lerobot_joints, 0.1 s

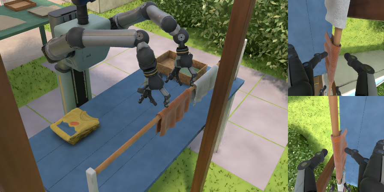R joints 127 13 -126 55 -69 35 -47, 742 -174 1135, 34 8 -94, -94 -1 -34, 45, tips 0 -32 145, 23 102 130, 0 31 147, -23 102 130. L joints 124 1 -124 48 -66 38 -35, 742 49 1130, 34 -14 -93, 94 5 34, 44, tips 0 32 145, 23 -103 129, 0 -30 147, -23 -102 129. Torso joints 665. Base. Camera 1258 -982 1908, -48 63 -61, 78 62 3
{"right_j1.pos": 126.9, "right_j2.pos": 12.8, "right_j3.pos": -126.2, "right_j4.pos": 54.8, "right_j5.pos": -68.9, "right_j6.pos": 34.9, "right_j7.pos": -46.8, "right_grip.pos": 36, "right_thumb_x.pos": 0.0, "right_thumb_y.pos": -32.1, "right_thumb_z.pos": 145.1, "right_index_x.pos": 23.0, "right_index_y.pos": 101.5, "right_index_z.pos": 130.2, "right_middle_x.pos": 0.0, "right_middle_y.pos": 30.6, "right_middle_z.pos": 146.8, "right_ring_x.pos": -23.0, "right_ring_y.pos": 102.0, "right_ring_z.pos": 129.6, "left_j1.pos": 124.4, "left_j2.pos": 0.7, "left_j3.pos": -124.1, "left_j4.pos": 48.2, "left_j5.pos": -65.7, "left_j6.pos": 38.0, "left_j7.pos": -34.8, "left_grip.pos": 35, "left_thumb_x.pos": 0.0, "left_thumb_y.pos": 31.7, "left_thumb_z.pos": 145.3, "left_index_x.pos": 23.0, "left_index_y.pos": -102.9, "left_index_z.pos": 129.0, "left_middle_x.pos": 0.0, "left_middle_y.pos": -29.9, "left_middle_z.pos": 147.0, "left_ring_x.pos": -23.0, "left_ring_y.pos": -102.4, "left_ring_z.pos": 129.4, "t1.pos": 664.6, "forward.pos": 0.0, "left.pos": 0.0, "turn_left.pos": 0.0}

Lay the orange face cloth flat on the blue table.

{"right_j1.pos": 126.3, "right_j2.pos": 12.5, "right_j3.pos": -126.4, "right_j4.pos": 54.1, "right_j5.pos": -68.7, "right_j6.pos": 35.1, "right_j7.pos": -47.0, "right_grip.pos": 29, "right_thumb_x.pos": 0.0, "right_thumb_y.pos": -29.6, "right_thumb_z.pos": 144.6, "right_index_x.pos": 23.0, "right_index_y.pos": 102.8, "right_index_z.pos": 129.0, "right_middle_x.pos": 0.0, "right_middle_y.pos": 26.6, "right_middle_z.pos": 146.3, "right_ring_x.pos": -23.0, "right_ring_y.pos": 102.3, "right_ring_z.pos": 129.3, "left_j1.pos": 123.8, "left_j2.pos": 0.5, "left_j3.pos": -124.2, "left_j4.pos": 47.6, "left_j5.pos": -65.4, "left_j6.pos": 38.2, "left_j7.pos": -34.8, "left_grip.pos": 33, "left_thumb_x.pos": 0.0, "left_thumb_y.pos": 30.8, "left_thumb_z.pos": 145.3, "left_index_x.pos": 23.0, "left_index_y.pos": -103.1, "left_index_z.pos": 128.9, "left_middle_x.pos": 0.0, "left_middle_y.pos": -28.9, "left_middle_z.pos": 147.0, "left_ring_x.pos": -23.0, "left_ring_y.pos": -102.5, "left_ring_z.pos": 129.6, "t1.pos": 664.5, "forward.pos": 0.0, "left.pos": 0.2, "turn_left.pos": 0.0}
